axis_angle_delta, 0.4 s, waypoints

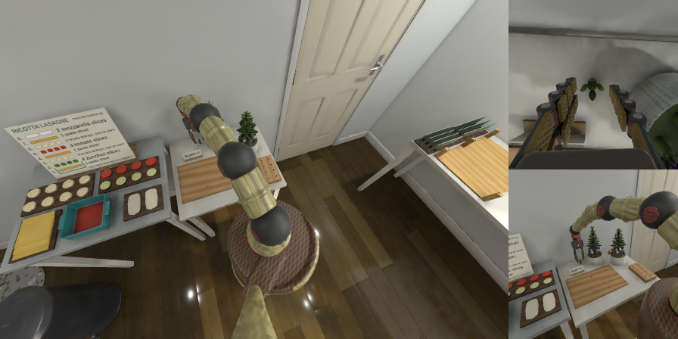R 758 -322 59, 0 0 -100, -53 -85 0, 46. Base. Camera 17 130 959, 27 -43 -86, -84 -54 0

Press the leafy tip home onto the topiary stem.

position: 0.1 -0.1 -0.9; rotation: 0.85 0.39 -0.35 0.2; gripper: 4.1
base: 0.0 0.0 0.0
